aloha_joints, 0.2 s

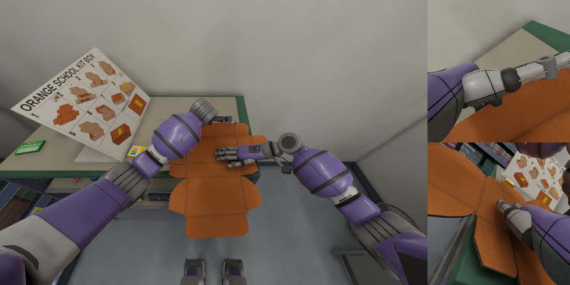R joints 34 36 -31 93 85 -63 -66, 418 -102 850, 6 25 -97, 15 95 26, 30, tips 55 104 74, 27 144 96, 4 154 101, -17 145 97. L joints 57 9 -46 82 4 -76 48, 587 22 908, 7 0 -100, -100 -5 -7, 10, tips 120 -12 55, 20 -36 107, 5 -38 105, -10 -38 104. Torso joints 497. Base. Head 0 52. Camera 122 0 1384, 62 0 -79, 0 -100 0
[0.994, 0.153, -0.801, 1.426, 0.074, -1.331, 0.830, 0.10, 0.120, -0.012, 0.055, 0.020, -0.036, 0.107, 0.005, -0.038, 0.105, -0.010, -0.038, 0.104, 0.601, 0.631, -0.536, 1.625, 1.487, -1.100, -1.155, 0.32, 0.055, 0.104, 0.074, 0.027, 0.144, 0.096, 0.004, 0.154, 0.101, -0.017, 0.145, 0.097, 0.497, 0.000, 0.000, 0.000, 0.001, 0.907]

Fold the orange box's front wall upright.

[0.976, 0.168, -0.799, 1.520, 0.068, -1.402, 0.836, 0.11, 0.120, -0.012, 0.055, 0.020, -0.036, 0.107, 0.005, -0.038, 0.105, -0.008, -0.033, 0.098, 0.623, 0.631, -0.582, 1.624, 1.410, -1.122, -1.101, 0.16, 0.056, 0.104, 0.075, 0.028, 0.139, 0.101, 0.006, 0.127, 0.123, -0.017, 0.144, 0.099, 0.497, 0.000, 0.000, 0.000, 0.003, 0.905]
